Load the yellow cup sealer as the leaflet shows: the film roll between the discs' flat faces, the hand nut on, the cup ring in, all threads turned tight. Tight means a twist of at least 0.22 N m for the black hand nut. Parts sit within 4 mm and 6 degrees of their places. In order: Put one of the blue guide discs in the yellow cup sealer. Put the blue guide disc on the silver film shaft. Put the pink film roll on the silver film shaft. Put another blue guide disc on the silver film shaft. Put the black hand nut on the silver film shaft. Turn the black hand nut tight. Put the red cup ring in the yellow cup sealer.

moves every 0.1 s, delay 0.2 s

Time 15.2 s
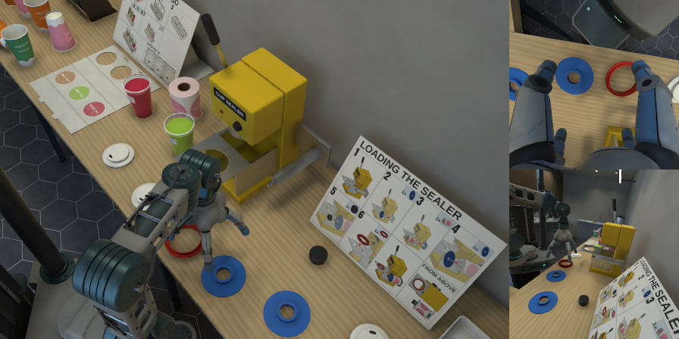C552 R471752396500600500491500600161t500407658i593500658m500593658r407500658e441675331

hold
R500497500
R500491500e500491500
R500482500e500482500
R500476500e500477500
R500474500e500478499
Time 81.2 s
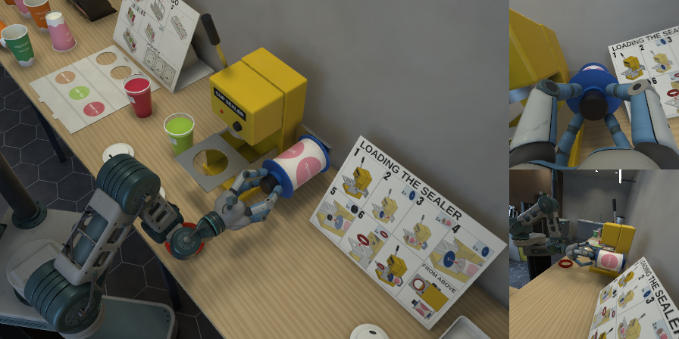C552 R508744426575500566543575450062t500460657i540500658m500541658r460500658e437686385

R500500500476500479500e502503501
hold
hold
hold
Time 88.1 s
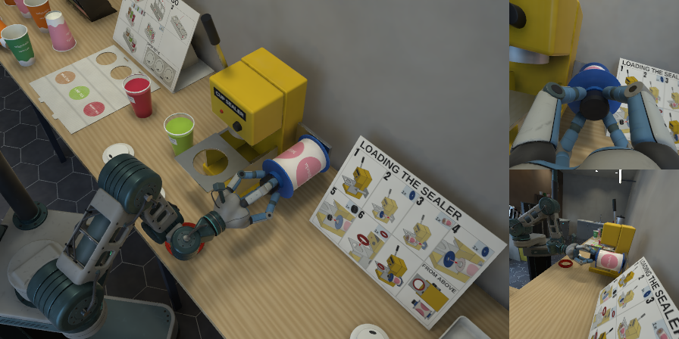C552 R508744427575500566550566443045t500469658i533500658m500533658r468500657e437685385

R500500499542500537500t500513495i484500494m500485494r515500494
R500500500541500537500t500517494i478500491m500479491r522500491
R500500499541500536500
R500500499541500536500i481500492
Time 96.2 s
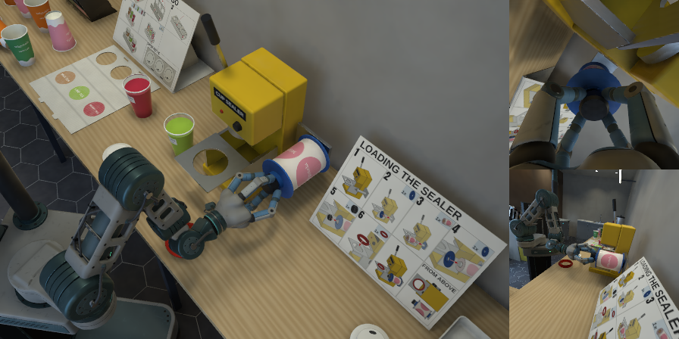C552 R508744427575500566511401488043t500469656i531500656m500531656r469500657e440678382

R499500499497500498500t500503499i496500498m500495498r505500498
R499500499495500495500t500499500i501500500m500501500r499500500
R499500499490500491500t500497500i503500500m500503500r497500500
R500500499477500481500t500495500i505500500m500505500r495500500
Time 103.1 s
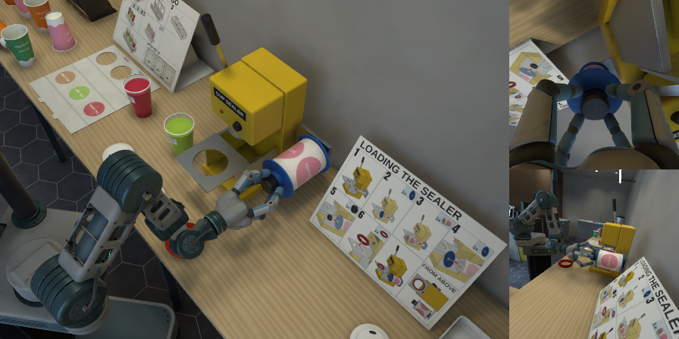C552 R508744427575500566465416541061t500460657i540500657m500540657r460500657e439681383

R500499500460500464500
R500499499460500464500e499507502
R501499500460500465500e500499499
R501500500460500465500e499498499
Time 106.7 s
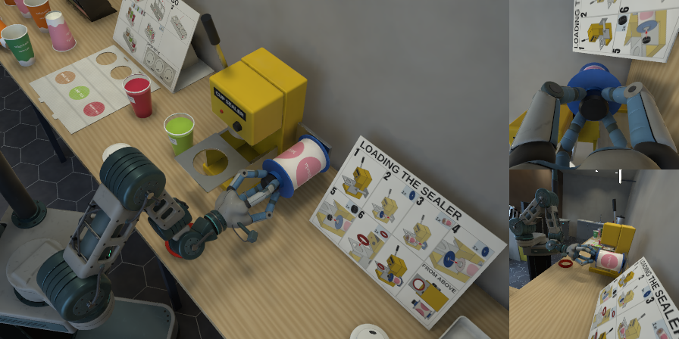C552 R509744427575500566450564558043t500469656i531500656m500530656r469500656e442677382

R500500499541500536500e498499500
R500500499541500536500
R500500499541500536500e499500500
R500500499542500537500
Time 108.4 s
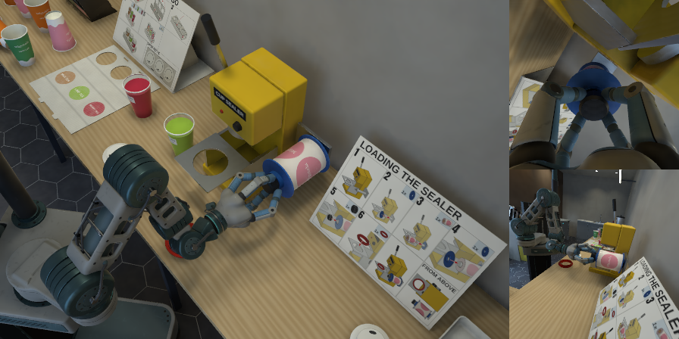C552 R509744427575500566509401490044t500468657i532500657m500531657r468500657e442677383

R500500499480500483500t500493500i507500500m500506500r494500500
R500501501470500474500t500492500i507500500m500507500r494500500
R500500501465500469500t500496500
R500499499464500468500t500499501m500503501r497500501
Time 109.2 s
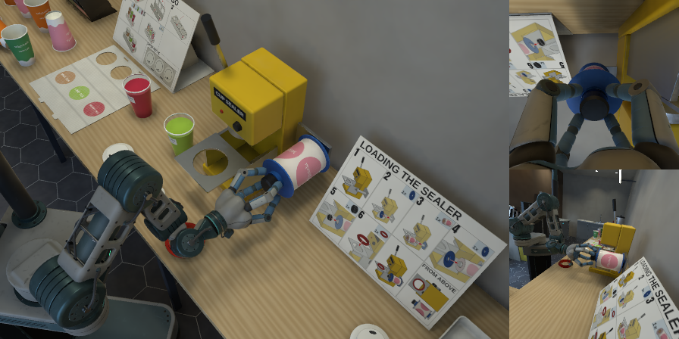C552 R508744427575501566447441561062t500460658i541500657m500540658r460500658e438682384

R501500500479501481500
hold
hold
hold
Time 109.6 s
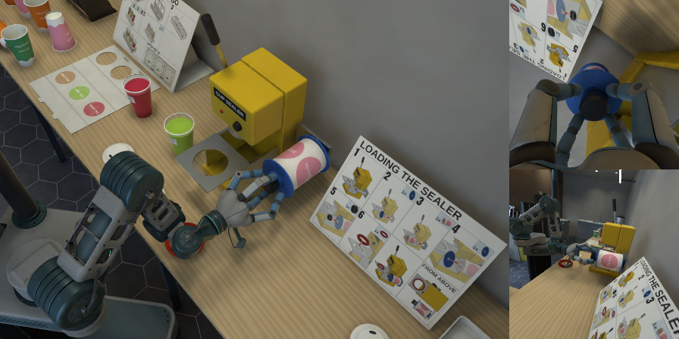C552 R508744427575500566436480574062t500459658i541500657m500540658r459500658e438685386

R500500500501500501500t500506500i495500501m500494500r507500500
Rt500512500i489500501m500488500r513500500
R500500499501500501500t500512500i488500500m500488500
R500500500501500501500t500506500i494500500m500494500r506500500
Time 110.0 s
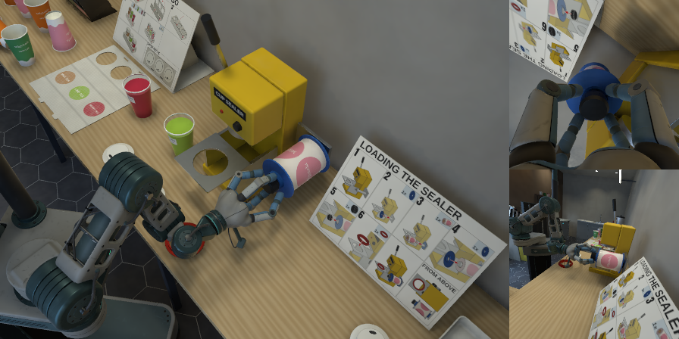C552 R508744427575500566436479574052t500465658i537500658m500536658r465500658e438685386

R500500500502500501500t500502499i498500499m500497499r503500499
R500500500504500504500t500507497i490500496m500489495r512500495
R500500500517500515500t500513495i482500493m500481492r520500492
R500500500530500526500t500516493i477500490m500476489r524500489
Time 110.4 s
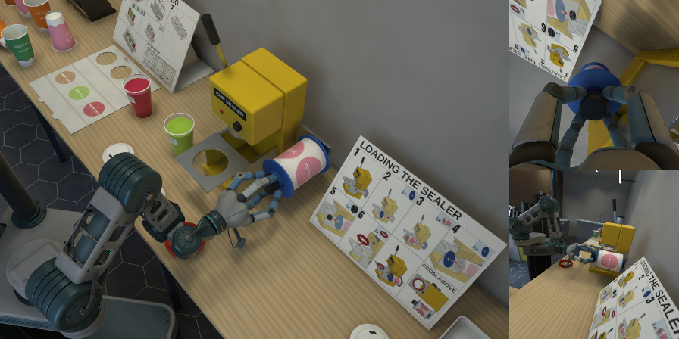C552 R508744427575500566436475573045t500468658i532500658m500532658r468500658e438685385

R500500500537500532500m500477490
R500500500539500534500
R500500500539500534500
R500500500539500534500
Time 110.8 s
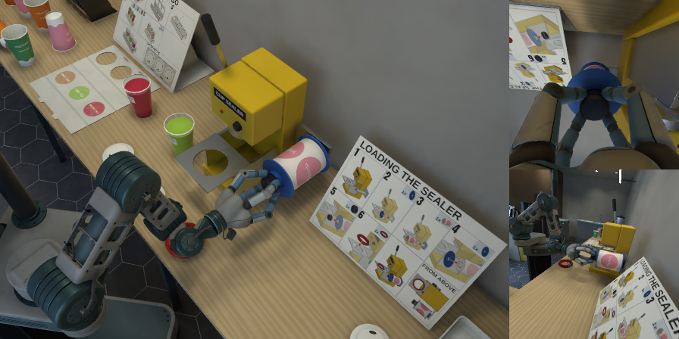C552 R509744427576500565459422548043t500469657i531500657m500532658r469500658e438681382

R499499500540499535500
R499500500537499532500
R499500501524500521500
R499498501511500509500t500512495r520500491
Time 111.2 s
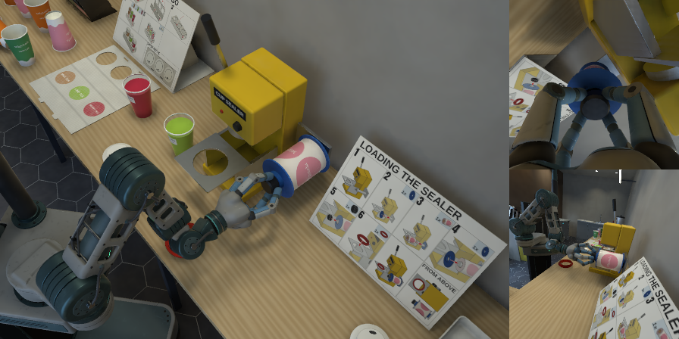C552 R509745427575501566503400498044t500471656i533500658m500534658r471500657e442677383

Ri476500490m500475489
R499499500
Rt500510497i482500493m500481493r516500494
R499499500501500500500t500504499i494500498m500494498r505500498
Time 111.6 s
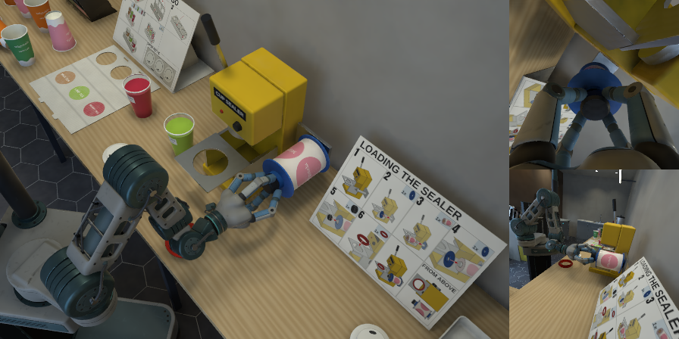C552 R509744427575501566510401490043t500470657i532500658m500532658r470500657e442677383

R499499500499500499500t500499500i501500500m500501500r499500500
R500499500496500496500t500497500i503500500m500503500r497500500
R500500500492500493500t500496500i505500500m500505500r496500500
R500500500481500484500t500491500i509500500m500509500r491500500
R500500500471500475500t500492500i506500500m500506500
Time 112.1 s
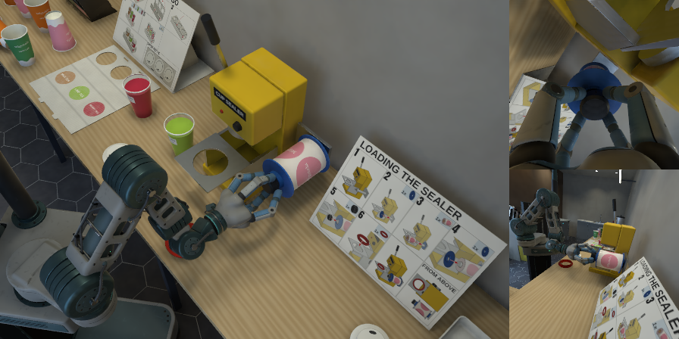C552 R509744427575500566505400494048t500467657i534500658m500534658r467500658e442677383

R500500500466500470500t500495500
R500500499468500472500t500499500
R500500499480500482500r500500499
R500500500
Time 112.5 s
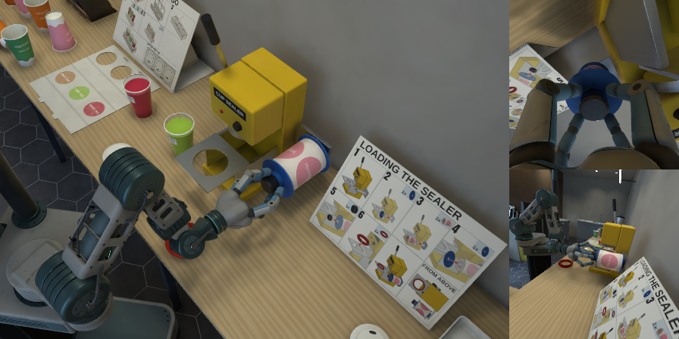C552 R509744427575500566470411534063t500459657i541500658m500541658r459500658e439679382

R500500500499500499500
hold
hold
R500499500501500501500t500505500i493500499m500493499r505500500
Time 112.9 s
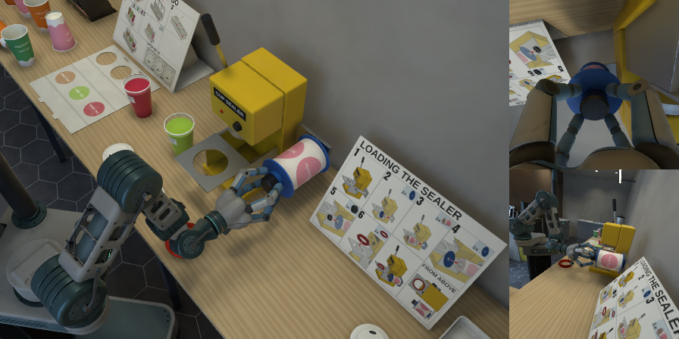C552 R508744427575500566461420545063t500459657i541500658m500541658r460500657e439680382

Rt500511500i487500499m500487499r511500500
R500500500501500501500t500511501i487500500r510500501
Rt500505500i495500500m500495500r509500501
R500500499501500501500t500503499i495500498m500495498r504500499
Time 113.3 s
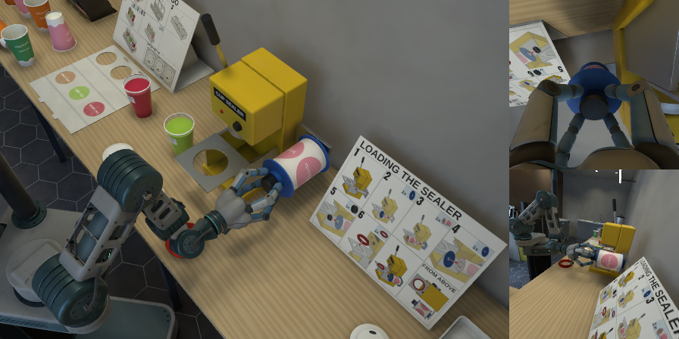C552 R508744427575500566462419544048t500466657i533500657m500533657r466500657e439679382

R501500500504500504500t500510495i483500493m500482493r515500493
R501500500517500515500t500518492i472500487m500472487r525500487
R500500500531500527500t500520491i469500484m500469484r529500485e503497499
R500500500538500533500r528500486
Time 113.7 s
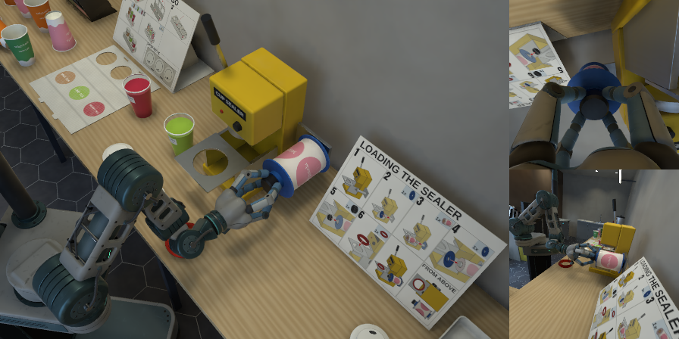C552 R509744427575500566466415540045t500468657i532500658m500532658r468500657e440678383

R499500499537501532500t500518492m500470485
R500500500524500521500i471500485r527500487
R500500499511500510500
hold
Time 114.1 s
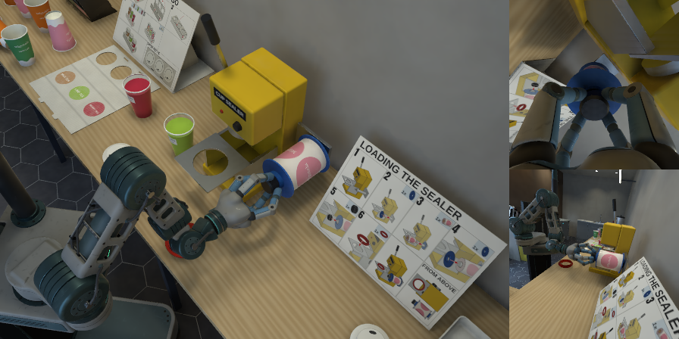C552 R509744427575500566505400494043t500469657i531500657m500531657r470500656e442677382

hold
R500500500t500514495i477500490m500477490r521500491
Rt500505498i492500497m500492497r507500497
Rt500499500i501500500m500501500r499500500
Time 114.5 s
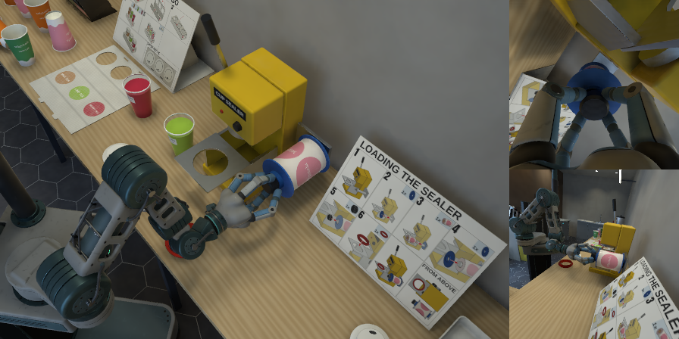C552 R509744427575500566507401492043t500469657i531500657m500531657r469500657e442677383

Rt500497500i503500500m500503500r497500500
Rt500495500i504500500m500504500r495500500
Rt500490500i509500500m500510500r490500500
hold
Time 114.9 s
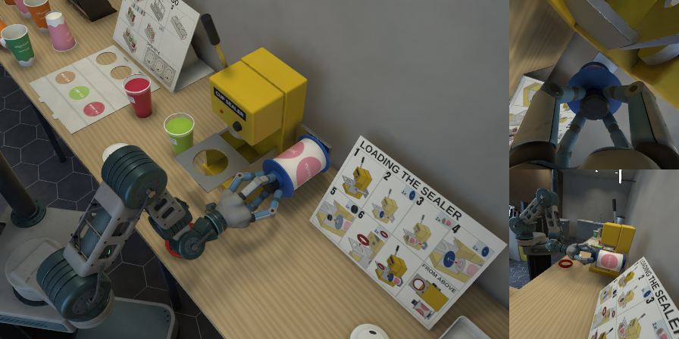C552 R509744427575500566510401489050t500465657i535500658m500534657r466500657e442677382

Rm500506500
Rt500499501i502500500
hold
Rr500500501
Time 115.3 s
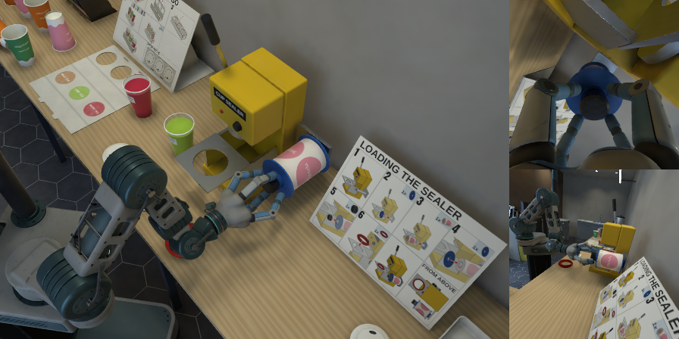C552 R509744427575500566511401489066t500458658i543500658m500543657r458500657e442677382

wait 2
R490500491t500488500i511500500m500511500r488500500e486502487
R479499483499500500500t500477500i523500500m500523500r476500500e477495476
R468495483494501503500t500471500i529500500m500529500r471500500e464481469
R464492490488502507500t500480499
R462492497485502509500e442468461
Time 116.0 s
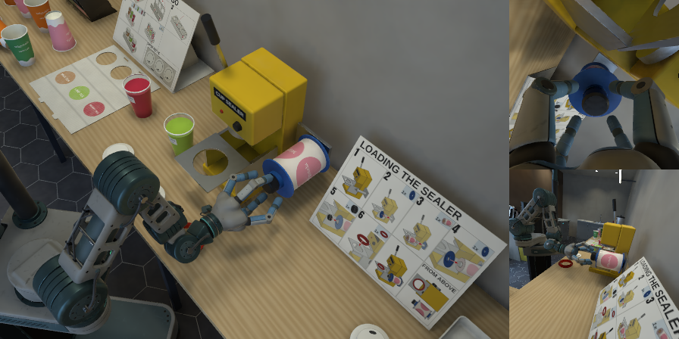C552 R503744422576502565511401490096t500441658i557500658m500557658r443500658e433673374

R463491500483503510500e443471458
R464491501482502510500e448478458
R465491502482502510500e456484459
R467492500482500510500e464490462
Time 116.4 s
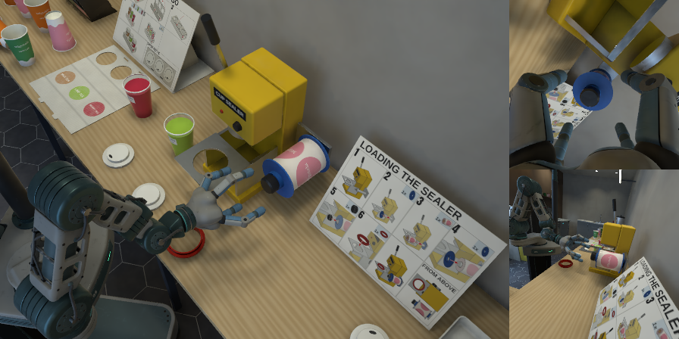C552 R488741421577525559523403511127t500426657i573500658m500573658r427500658e409662357

R468492498482498509500e471493465
R470494496483495508500e479495470
R473496495483493508500
R477497494483491507500
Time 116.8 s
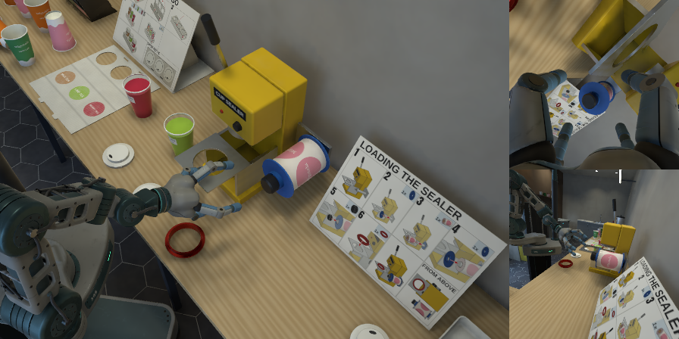C552 R473738420572549550534413536128t500426657i573500658m500573658r427500658e396659342

R479498494484489506500
R482499493486487505500
R485501492487486504500
R488502491487485504500
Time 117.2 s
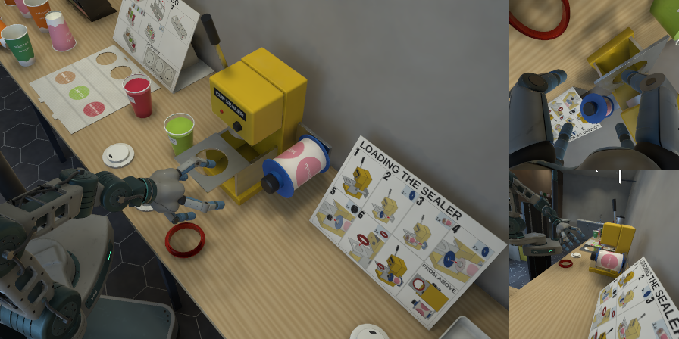C552 R463737417560566546534428560128t500426657i573500658m500573658r427500658e393658333

R489503492488485504500
R489504492488485505500
R490506491488485505500
R491509492488485505500
